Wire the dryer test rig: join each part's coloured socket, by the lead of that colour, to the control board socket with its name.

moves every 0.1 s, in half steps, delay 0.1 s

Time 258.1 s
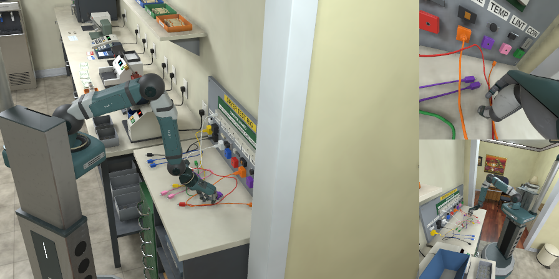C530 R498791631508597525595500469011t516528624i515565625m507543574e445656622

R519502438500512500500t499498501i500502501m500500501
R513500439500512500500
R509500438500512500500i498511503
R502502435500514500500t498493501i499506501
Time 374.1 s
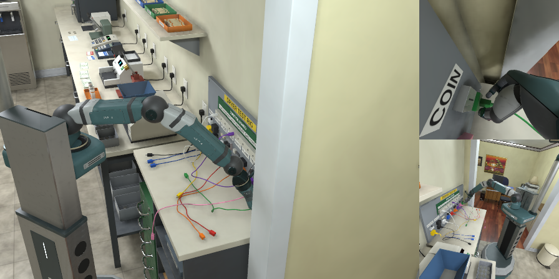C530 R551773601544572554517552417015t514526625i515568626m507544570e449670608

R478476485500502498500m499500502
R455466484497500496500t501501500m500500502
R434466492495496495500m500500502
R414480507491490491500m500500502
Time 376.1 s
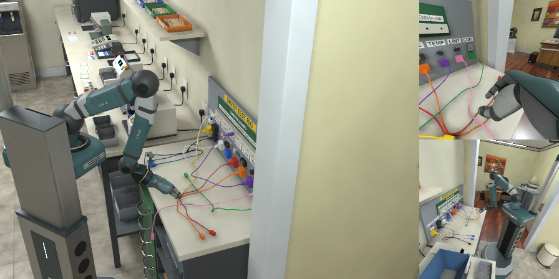C530 R462774620546577544569500428012t515528625i515566626m506544574e444653612

R488526498500502500500
R494514499
R496506499
hold
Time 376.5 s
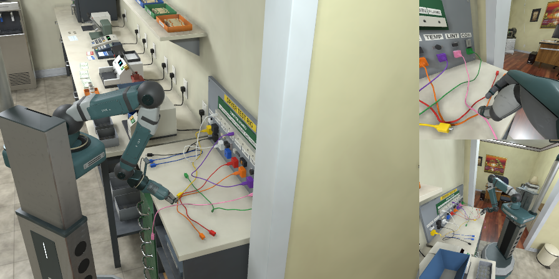C530 R460778619547576544568500427012t515528625i515566626m506544574e446658612

R500502500
hold
hold
hold
R497512505500498500500t500502500i500498500
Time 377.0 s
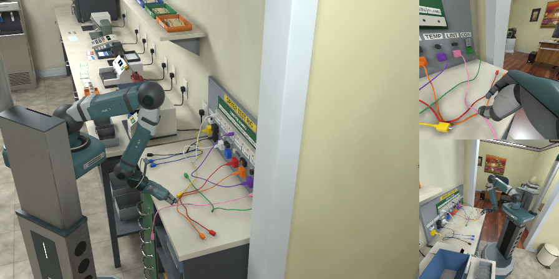C530 R459779619547576544568500427012t515528625i515566626m506544574e446659612

R495524509
R494532513500496500500t500501500
R494536513
R495534507500498500500
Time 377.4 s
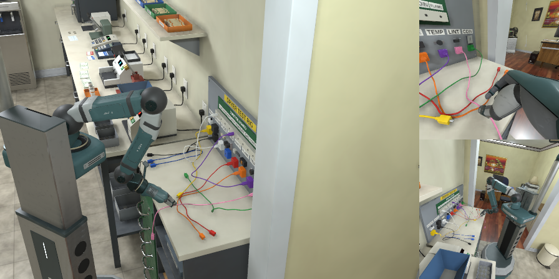C530 R458785622546576545570500429010t515529625i515564626m506544574e448667613

R496526503
R500520500
R500514500
R500508500
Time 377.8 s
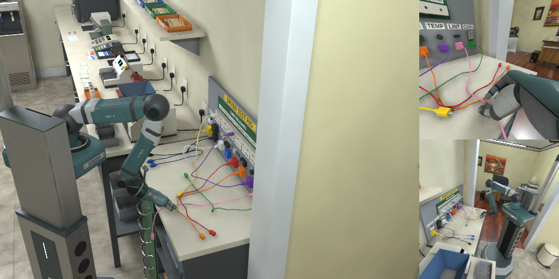C530 R458790622546576545570500429010t515529625i515564626m506544574e450672614

hold
R500500500
hold
Rt500505500i501494500
hold
Rt500505500i501493500
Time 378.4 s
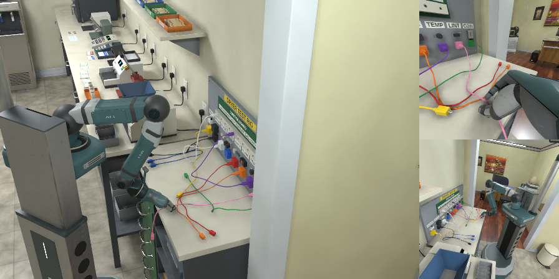C530 R458790622546576545570500429005t515532625i516560626m506544574e450672614

Rt500505500i501494500
Rt500505500i501494500
Rt500505500i501494500
Rt499505500i500493499
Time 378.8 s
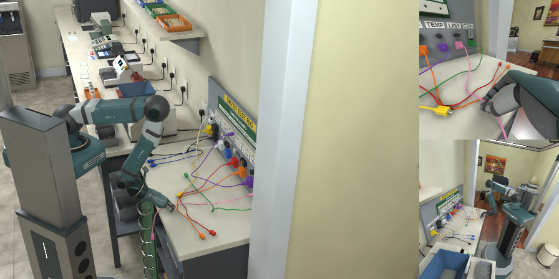C530 R458790622546576545570500429000t515537625i517554626m506544574e450672614

Rt500506500i501493498
Rt500508499
Rt500506499i500497499
Rt501510496i501491497m500500499
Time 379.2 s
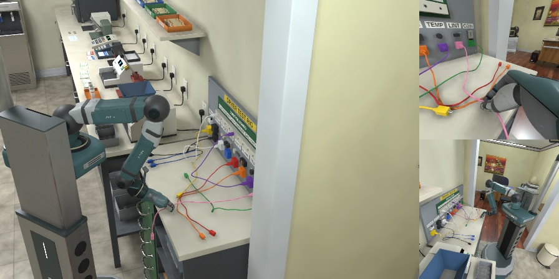C530 R458790622546576545570500429000t515540626i517553626m506544574e450672614

Rt501515494i502484494m500500497
Rt502518492i503481492
Rm500500497
Rm500500497
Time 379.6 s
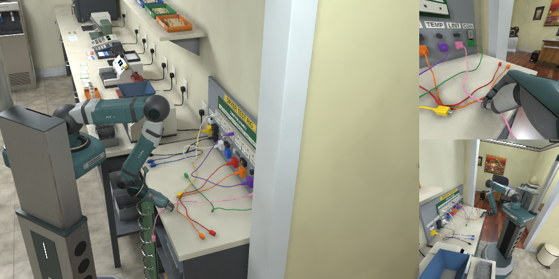C530 R458790622546576545570500429000t516542624i519551626m506544571e450672614

Rt501517494m500500497
R504488499496496503500m500500497
R508474499491494505500m500500497
R514458498487490510500m500500497
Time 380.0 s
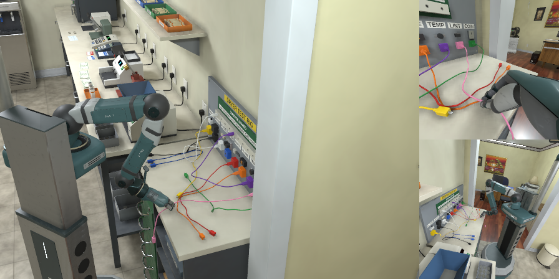C530 R459788622544579544572499430000t517542625i520552626m506544567e449668614

R518444497484486515500m500500497
R522434497480482515500m500500497
R522430497480480515500m500501498
R526432498480478515500
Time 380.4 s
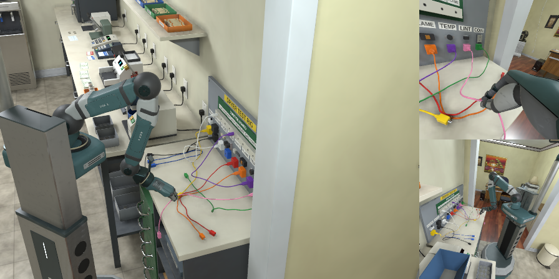C530 R462775621530588537580499440000t517542625i520552626m506544563e439644614

R530434498480478515500
R534434497480476513500
R538436496477474511500
R542440498477472509500
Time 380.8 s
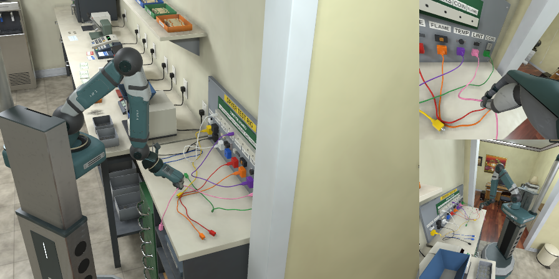C530 R469761620515595527589498455000t516542625i520551626m506545563e424625616

R544444499479472509500
R544450499479472509500
R544456497479472507500
R544466497479472505500
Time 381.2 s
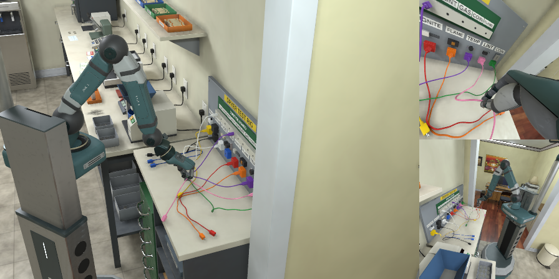C530 R478751619505599513597499475000t517542625i520551626m506545563e415617617

R544474499478470503500
R544486499478470503500
R544496497480472501500
R542506500480472499500
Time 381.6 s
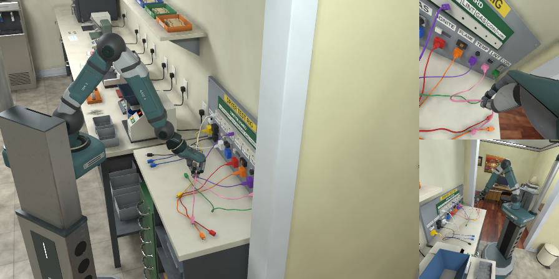C530 R487747617501600498600499497000t517542625i520551626m506545563e415618618

R539512502480470499500
R528526512480470499500
R517538520482470499500
R502548528486474498500
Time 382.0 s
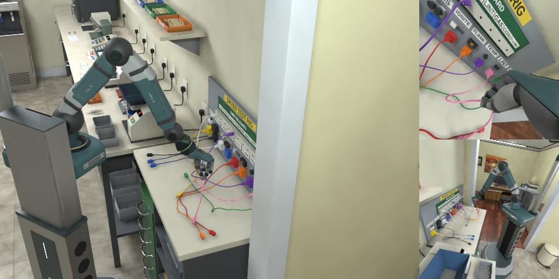C530 R494752619503599483598500520000t517542625i520551626m506545563e422623619

R487554534490480498500
R477556538493482497500
R476556540495484497500
R478556540498486498500
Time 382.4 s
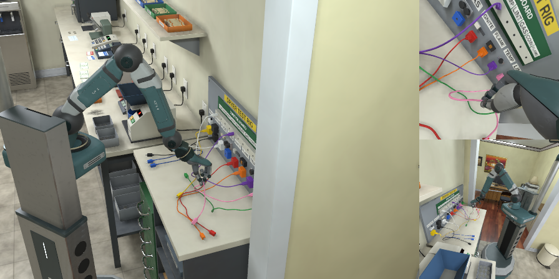C530 R490764626508597478594500533000t517542625i520551626m506545563e429630623

R478556540498488500500
R476554540500490500500
R476554540500490500500
R477550538500490500500
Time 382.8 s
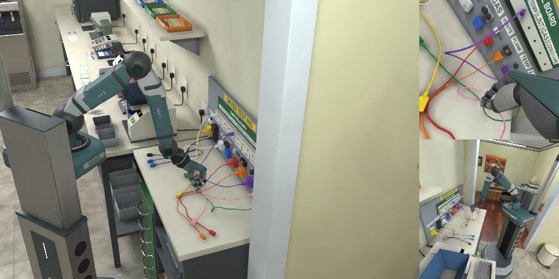C530 R485776634510597478591500541000t517542625i520551626m506545563e435638628

R479546534500492500500
R484536527500494500500
R489526520500496500500
R494514513
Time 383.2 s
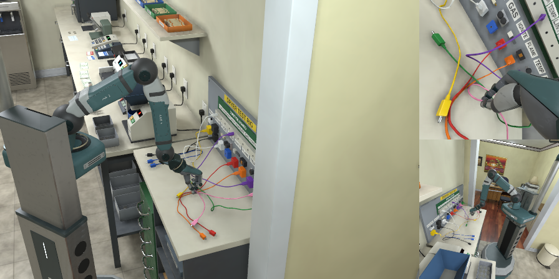C530 R482784640511597478589500545000t517542625i520551626m506545563e439645633

hold
R498500502500500500500
hold
R500500500
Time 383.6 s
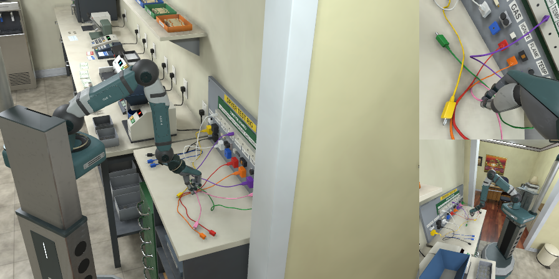C530 R481785641511597479589500546000t517542625i520551626m506545563e439645633

hold
Rt500510496i499488495m500500501
Rt499495499i497502499m500499506
Rt499483500i496516500m500499510
Rt500480500i496520500m500499509
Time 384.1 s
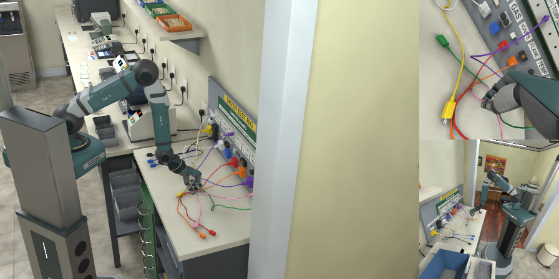C530 R482785641511597479589500546000t515537624i518555625m506544569e439645633

Rt500484500i497518500m500500506
Rt500493500i499508500m500500502
hold
hold
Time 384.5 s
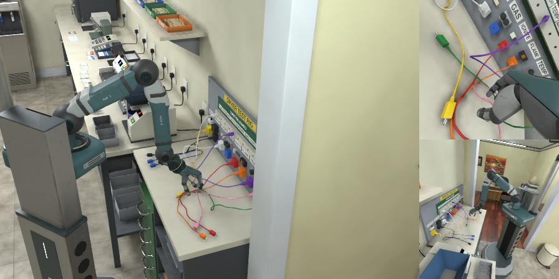C530 R482785641511597479589500546021t515522624i515572626m506544574e439645633

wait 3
R500498500
R500484500
R500468498
R501450494
R504440489500502500500
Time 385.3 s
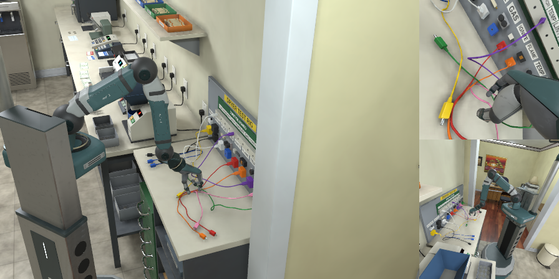C530 R482780640511597479589500546021t515522624i515572626m506544574e436640632

R506444487500504500500
R504456487500504500500
R504470489
R503480491500502500500
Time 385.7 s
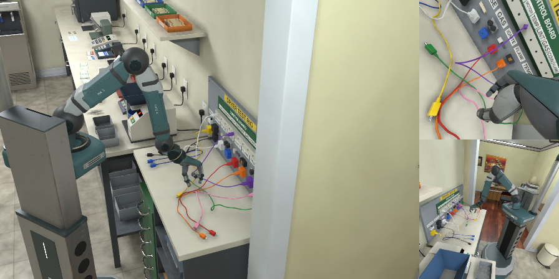C530 R483769638511597478590500544021t515522624i515572626m506544574e430632630

R501488496
hold
hold
R500500486502508502500t500504500i500495500
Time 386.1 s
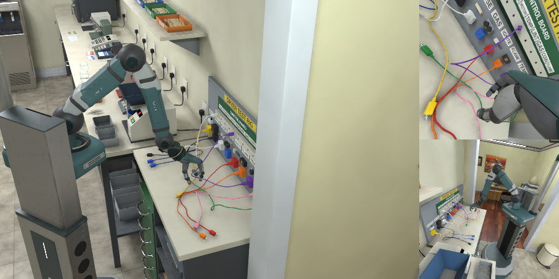C530 R483767637511597478590500543021t515522624i515572626m506544574e429630629

R499498468506516501500i500496499
R499498450510526500500t501509498i501491498m500500498
R498498436514534502500t500502499i500497499m500500501
R498498421516542502500t500506499i500493499m500500499
